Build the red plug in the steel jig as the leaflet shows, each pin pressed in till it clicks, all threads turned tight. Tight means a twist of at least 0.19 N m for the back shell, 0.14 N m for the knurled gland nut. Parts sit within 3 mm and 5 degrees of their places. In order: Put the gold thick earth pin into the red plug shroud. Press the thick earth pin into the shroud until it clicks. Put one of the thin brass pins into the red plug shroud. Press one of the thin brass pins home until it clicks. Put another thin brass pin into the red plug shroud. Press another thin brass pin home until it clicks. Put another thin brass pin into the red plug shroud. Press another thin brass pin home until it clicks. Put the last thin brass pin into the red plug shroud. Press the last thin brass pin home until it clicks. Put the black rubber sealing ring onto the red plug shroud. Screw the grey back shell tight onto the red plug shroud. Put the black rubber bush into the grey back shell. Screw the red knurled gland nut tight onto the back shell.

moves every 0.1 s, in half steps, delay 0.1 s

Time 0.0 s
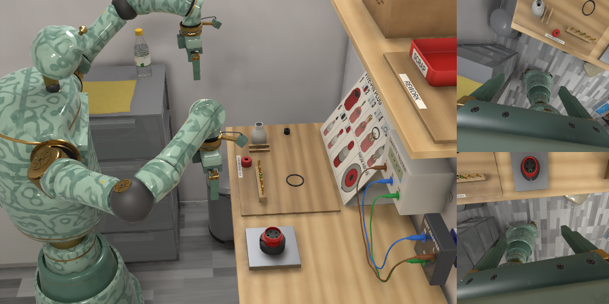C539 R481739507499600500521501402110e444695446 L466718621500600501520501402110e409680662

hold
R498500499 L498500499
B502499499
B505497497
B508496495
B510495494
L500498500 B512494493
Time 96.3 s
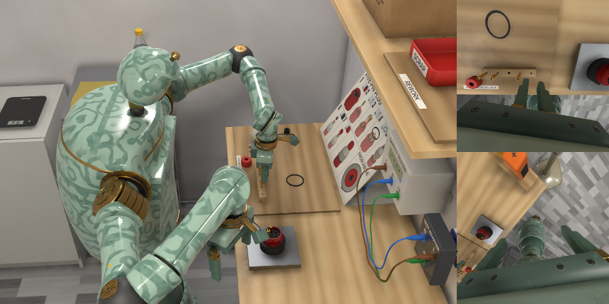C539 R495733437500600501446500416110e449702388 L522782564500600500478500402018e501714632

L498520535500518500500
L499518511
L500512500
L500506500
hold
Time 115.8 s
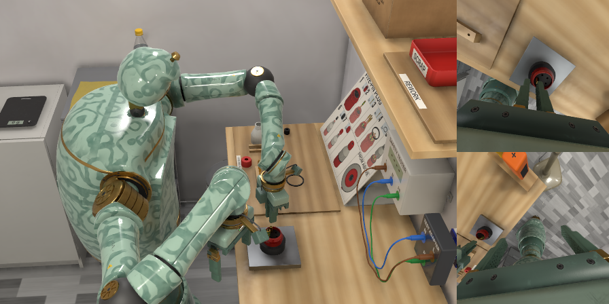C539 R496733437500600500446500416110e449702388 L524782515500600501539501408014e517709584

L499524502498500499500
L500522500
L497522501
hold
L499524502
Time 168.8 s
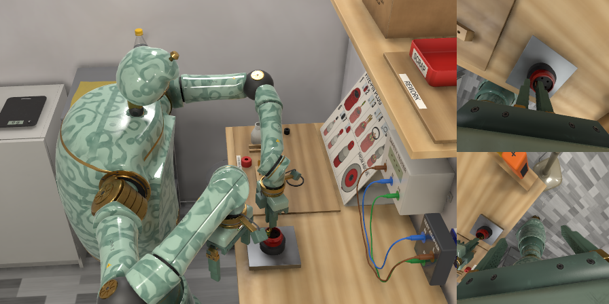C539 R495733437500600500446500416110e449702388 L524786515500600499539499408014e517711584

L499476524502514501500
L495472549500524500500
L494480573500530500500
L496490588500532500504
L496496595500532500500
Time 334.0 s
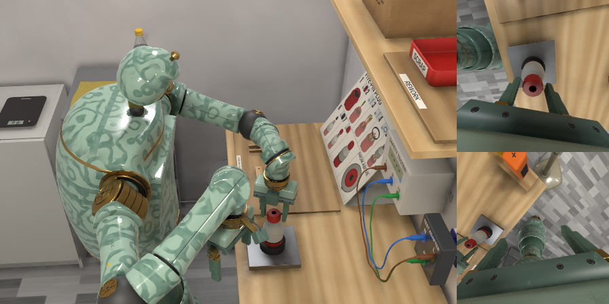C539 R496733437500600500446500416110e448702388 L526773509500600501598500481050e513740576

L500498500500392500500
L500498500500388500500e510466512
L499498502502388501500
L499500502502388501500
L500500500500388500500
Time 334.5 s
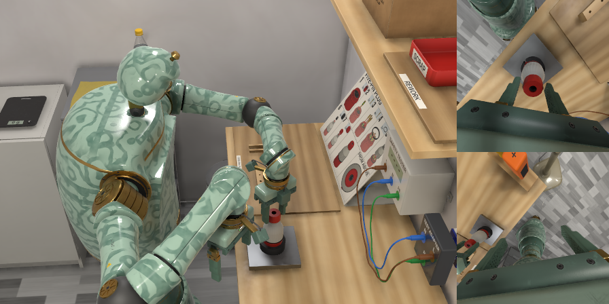C539 R496733437500600500446500416110e448702388 L526773509500600501567500574050e516729579

L500498500500390500500
L499498502502388501500e504466506
L499498502502388501500
L498498499503390499500
L498498499503390499500
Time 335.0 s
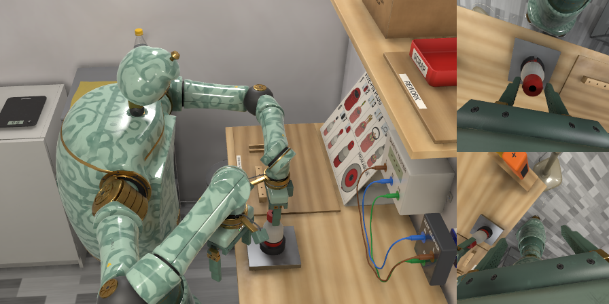C539 R496733437500600500446500416110e448702388 L526773509500600501470499595050e517719580

L498498499500388500500
L499498502500388500500
L499498502500388500500
L498498499502390501500
L498498499502390501500
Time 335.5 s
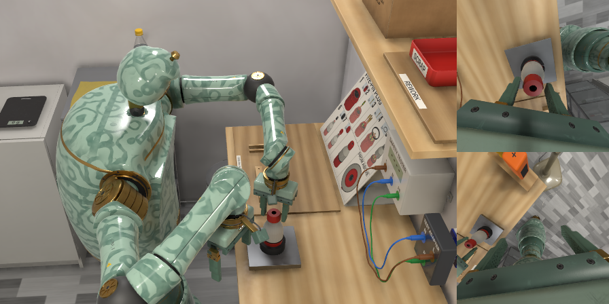C539 R496733437500600500446500416110e448702388 L526772509500600500402499522050e516708579

L500498500502388501500
L499500502500388500500
L499500502501388498500
L497498501502388501500
L498498499502388501500
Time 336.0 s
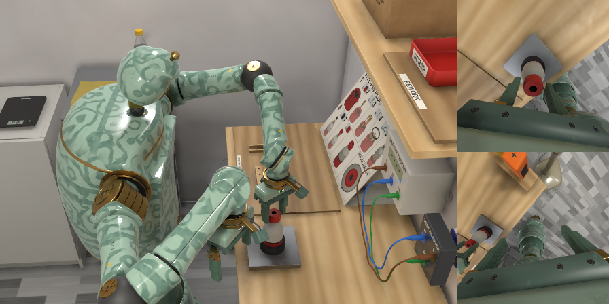C539 R496733437500600500446500416110e448702388 L526772509500600501432500426050e514697577

L500498500500388500500
L500498500500390500500
L499498502502390501500
L500498500502388501500
L500498500501388498500e487474486
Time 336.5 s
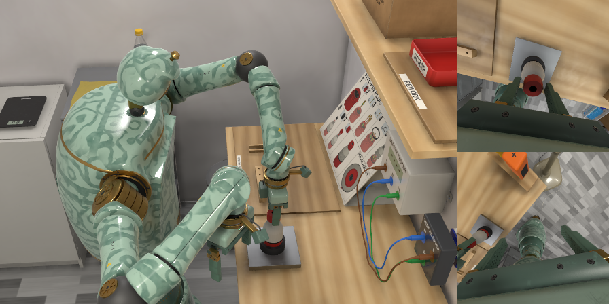C539 R496733437500600500446500416110e448702388 L526772509499600501530501405050e510686572

L498498499501388498500
L497500501500390500500
L500498500500396500500
L500498500500422500500
L500498500500454500500
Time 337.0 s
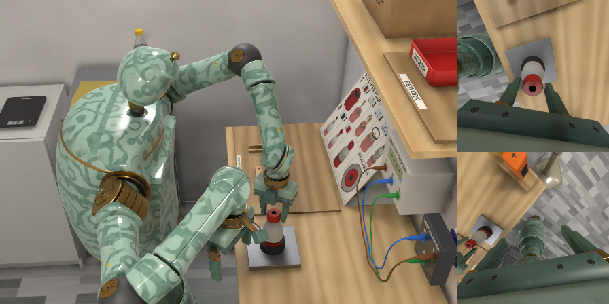C539 R495733437500600500446500416110e448702388 L526772508500600500595500468050e505679566

L499500502500480500500
hold
hold
L500498500500500500483
hold
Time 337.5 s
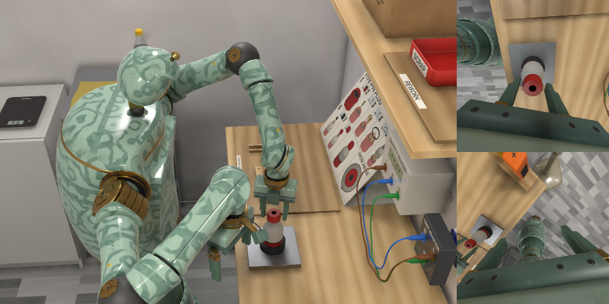C539 R496733437500600500446500416110e448702388 L526772509500600500597500477038e505678566

hold
L499500502
hold
L499500502502502501493
L499500502502500501504
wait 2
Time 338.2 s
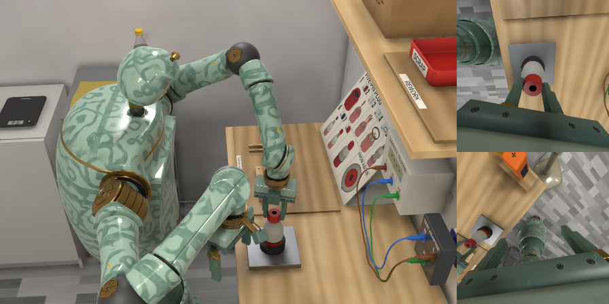C539 R496733437500600501446500416110e448702388 L526772509500600500597500477037e505678566

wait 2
L497500501500548500500
L497500501500594500500
L499500502500610500500
L499500502499610502500
L499500502499610502500
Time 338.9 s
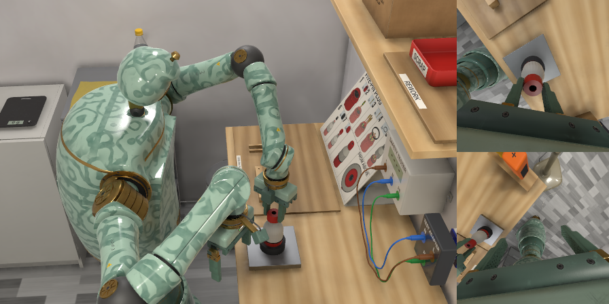C539 R496733437500600501446500416110e448702388 L526772509500600500563500423037e510686572

L500500500500612500500
L500500500500612500500
L497500501500612500500
L499500502499612502500
L499500502499610502500
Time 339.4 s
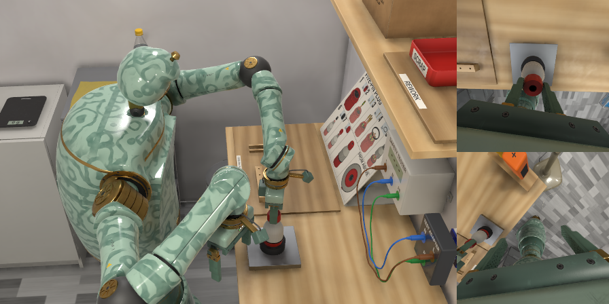C539 R496733437500600501446500416110e448702388 L526772509500600500465500406037e514698577

L499500502499610502500
L497500501500612500500
L497500501500612500500
L497500501500612500500
L497500501499612502500
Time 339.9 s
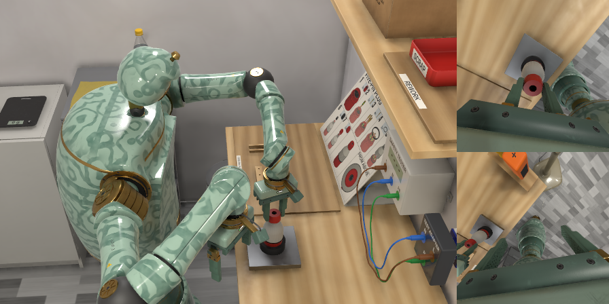C539 R496733437500600501446500416110e448702388 L526772509500600501401500483037e517709580

L498500499499612502500
L497500501499612502500
L497500501499610502500
L497500501499612502500
L497500501499612502500
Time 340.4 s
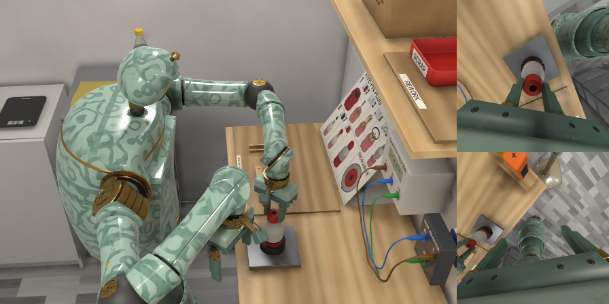C539 R496733437500600501446500416110e448702388 L526772509500600500436500576037e517720580

L497500501499612502500
L497500501499610502500
L497502501500612500500
L497502501500612500500
L497502501500612500500
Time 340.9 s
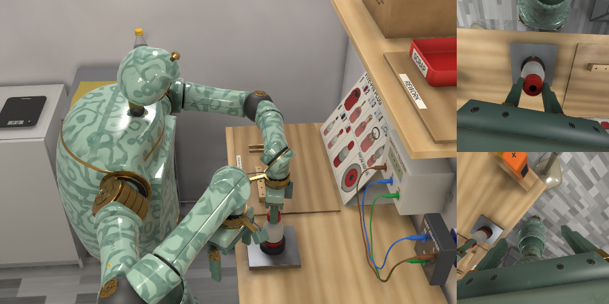C539 R496733437500600501446500416110e448702388 L526773509500600500534500594037e516729579

L499500502499612502500
L499500502499612502500e488540487
L497502501500610500500
L497502501500612500500e492524489
L499502502500606500500
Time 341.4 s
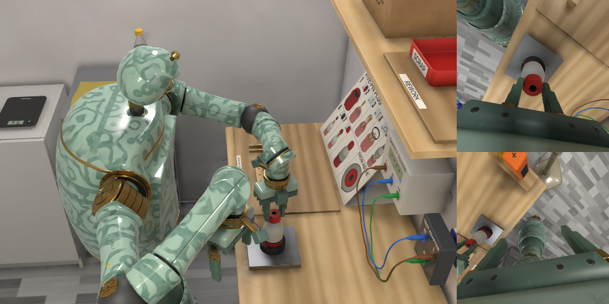C539 R495733437500600500446500416110e448702388 L526773509500600500598500518037e513738577

L499500502499578502500
L499500502500546500513
L499500502500522500500
L498500499
hold
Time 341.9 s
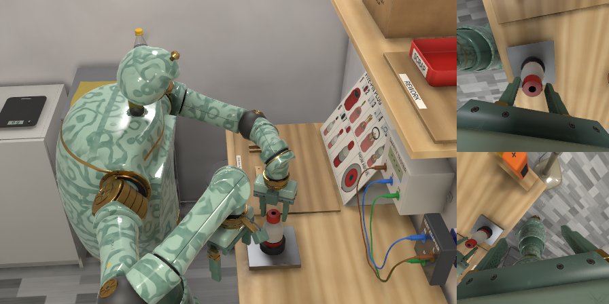C539 R496733437500600500446500416110e448702388 L526773509500600500594500467050e512741576

L498500499502492501500
L499500502502452501500
L499498502500412500500
L500498500501392498500
L500498500503388499500e511464510
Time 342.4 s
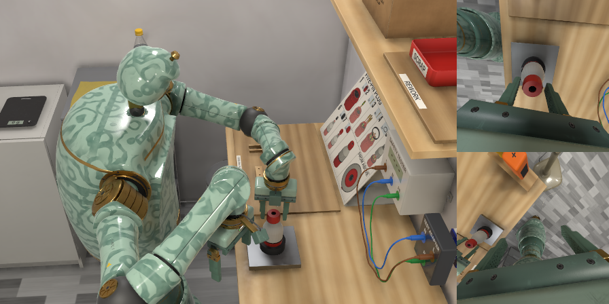C539 R496733437500600500446500416110e448702388 L526773509500600500600500510050e514735578

L500498500502388501500
L500498500500390500500
L499498502500390500500
L499498502500388500500
L500498500502388501500
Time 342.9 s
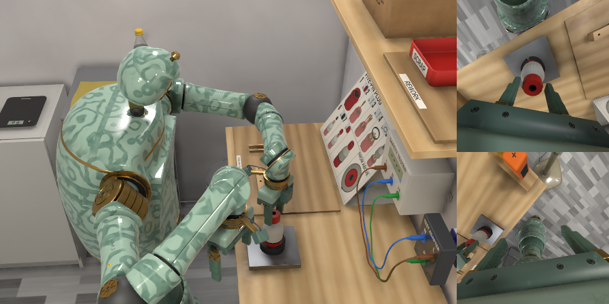C539 R496733437500600500446500416110e448702388 L526773509500600500541500591050e516725580

L498498499502388501500e502466501
L497500501503388499500
L499500502503390499500
L500498500500388500500
L500498500500388500500
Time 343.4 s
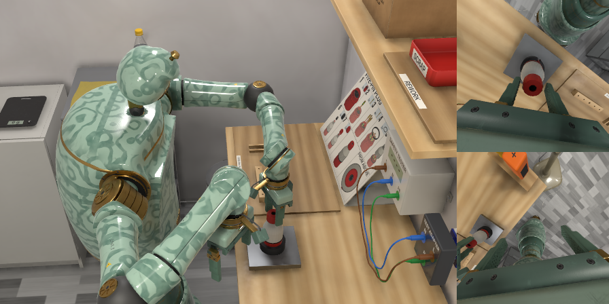C539 R495733437500600500446500416110e448701388 L526773509500600501442499581050e517715580

L499498502502390501500
L497498501502390501500
L498498499501388498500
L500498500501390498500
L500498500502388501500
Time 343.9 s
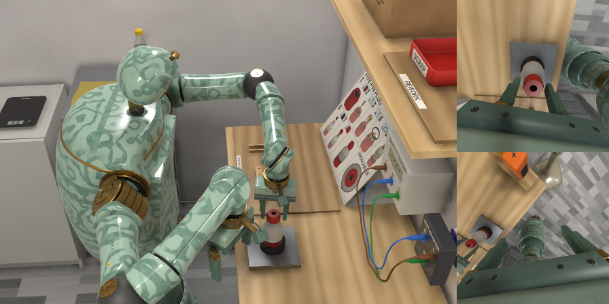C539 R496733437500600500446500416110e448701388 L526773509500600501400500490050e516704579

L497498501502388501500
L497498501500390500500
L500500500500390500500
L500500500500388500500
L500498500500388500500
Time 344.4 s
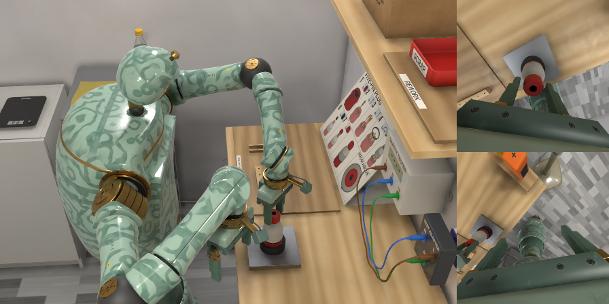C539 R496733437500600500446500416110e448701388 L526773509500600500458500409050e513693575

L497498501502388501500
L499498502502390501500
L500498500501390498500e488476485
L500498500501390498500
L500500500500388500500
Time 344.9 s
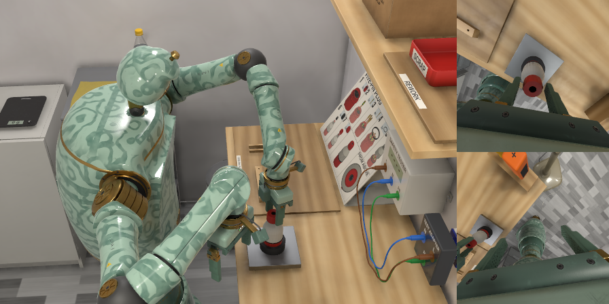C539 R495733437500600500446500416110e448702388 L526773509500600501558501418050e509684570

L500498500500394500500
L498498499500422500500
L500498500500454500500
L499500502500480500500
hold
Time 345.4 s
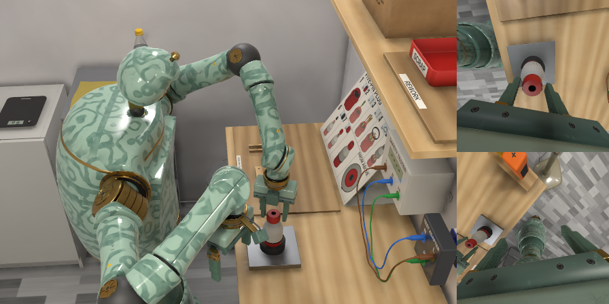C539 R496733437500600500446500416110e448702388 L526773509500600500597500477050e505679566

hold
L500498500500500500483
hold
hold
hold
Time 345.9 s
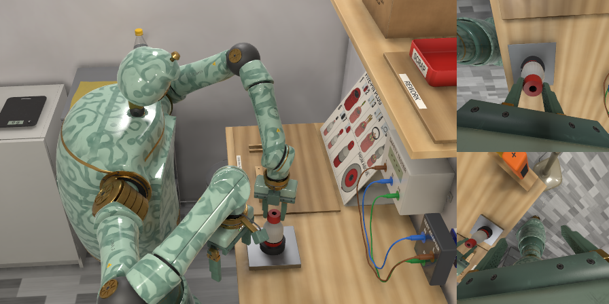C539 R496733437500600500446500416110e448702388 L526773509500600500597500477038e505679566

hold
L499500502500502500493
hold
L497500501500500500504
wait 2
L500500500502500501500
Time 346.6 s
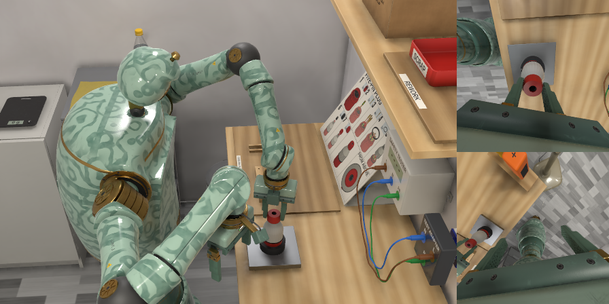C539 R496733437500600500446500416110e448702388 L526773509500600500597500477038e505679566

hold
hold
hold
L499500502500538500500
L497500501500578500500
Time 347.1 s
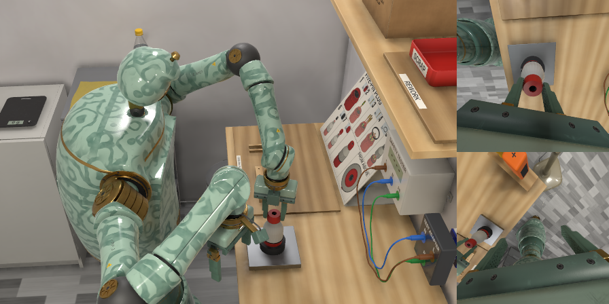C539 R495733437500600501446500416110e448702388 L526773509500600500594500467038e506680567

L499500502499598502500
L499500502499606502500
L497500501499610502500
L497500501499612502500
L499500502499610502500
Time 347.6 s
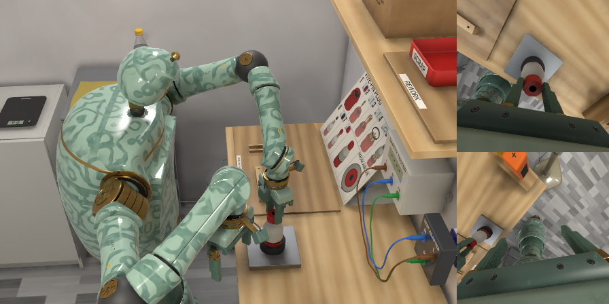C539 R496733437500600501446500416110e448702388 L526773509500600500524500403037e512691574

L499500502500612500500
L497500501500612500500e511534514
L497500501500612500500
L499500502500612500500
L499500502500612500500
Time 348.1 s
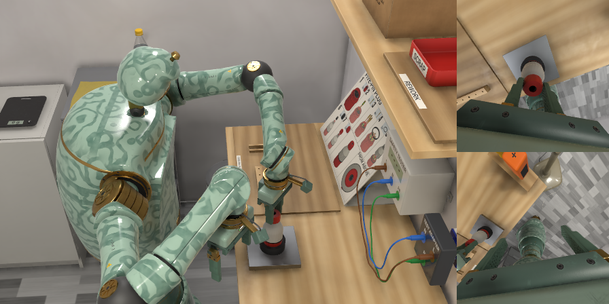C539 R496733437500600501446500416110e448702388 L526773509500600500428500431037e515701578

L499500502500610500500
L499500502500612500500
L499500502500612500500
L500500500500612500500
L498500499500610500500
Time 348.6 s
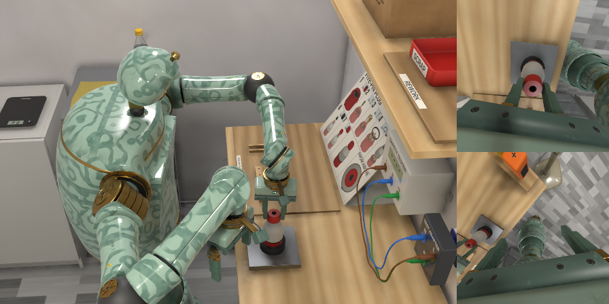C539 R496733437500600501446500416110e448702388 L526773509500600500404500528037e517712580

L498500499500610500500
L497500501499612502500
L497500501499612502500
L497500501497612501500
L497500501499610502500
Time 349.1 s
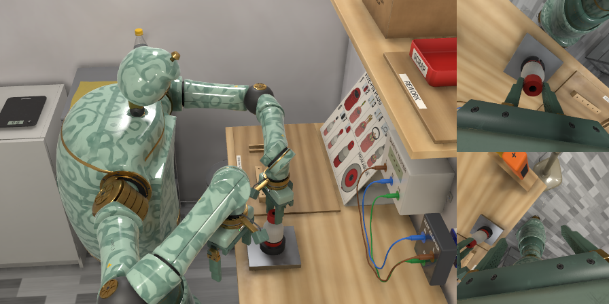C539 R496733437500600501446500416110e448702388 L526773509500600500475500597037e517722580

L497500501500612500500
L497500501500612500500
L499500502500612500500e491544491
L500500500499612502500
L500500500499610502500
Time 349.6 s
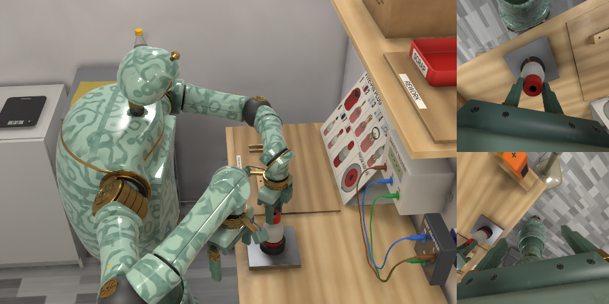C539 R496733437500600500446500416110e448702388 L526773509500600501572500569037e515733578

L497500501498610499500
L497502501498606499500
L498500499499598502500
L500500500499584502500e496514494
L500500500499572502500
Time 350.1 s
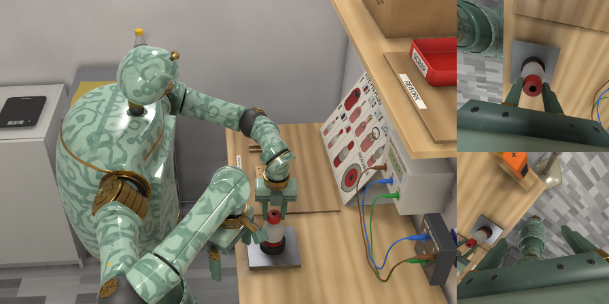C539 R496733437500600500446500416110e448702388 L526773509500600501599500485037e513740576

L497500501498558499500
L497500501498546499500
L497500501499528502500
L498500499501512503490
hold
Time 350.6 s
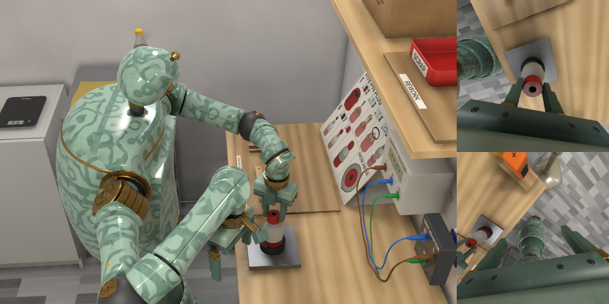C539 R496733437500600500446500416110e448702388 L526773509500600500589500454038e512742575

L497500501500502500500
hold
hold
L498500499500502500512
hold
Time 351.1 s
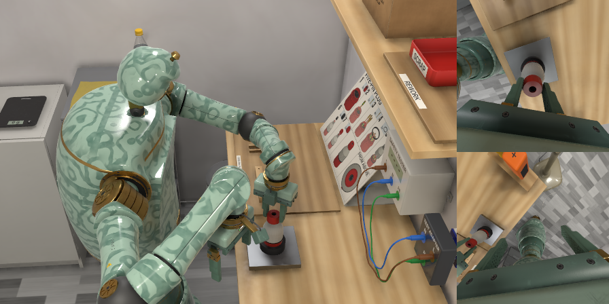C539 R496733437500600500446500416110e448702388 L526773509500600500588500453050e512742575

hold
hold
L499496502
L499478502
L499456502500498500540
L498440508502484501540
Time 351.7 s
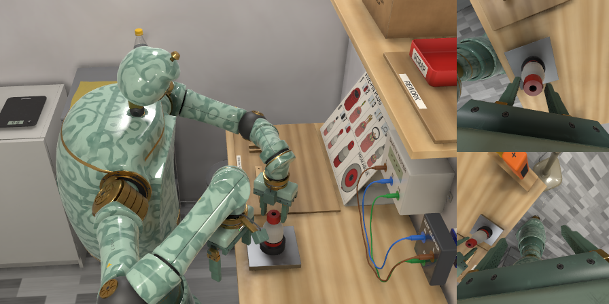C539 R496733437500600500446500416110e448702388 L526770509500600500588500453050e514738576

L494434520502470501540
L490434542500462500521
L486440562500462500500
L480452578500462500500
L479466586500462500500
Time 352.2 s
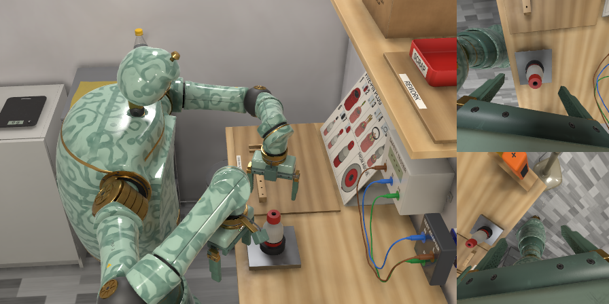C539 R496733437500600501446500416110e448702388 L524754519500600500598500480110e517720590

L480480578502462501500e489474579
L484490562501464503500
L491496540501478503500
L495500522502492501500
L497500510
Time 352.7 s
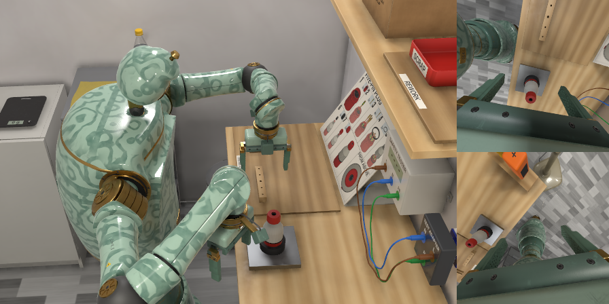C539 R495733437500600501446500416110e448702388 L520750535500600500600500508110e514715604

hold
hold
hold
hold
hold
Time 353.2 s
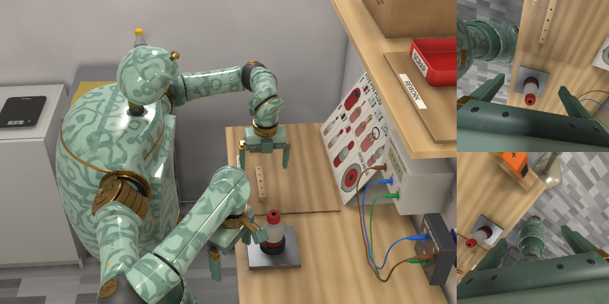C539 R496733437500600500446500416110e448702388 L519750536500600501600500508110e514715605

hold
hold
hold
hold
hold
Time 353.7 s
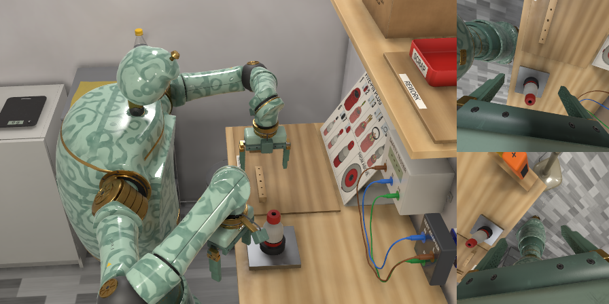C539 R496733437500600500446500416110e448702388 L519750536500600501600500508110e514715605

done
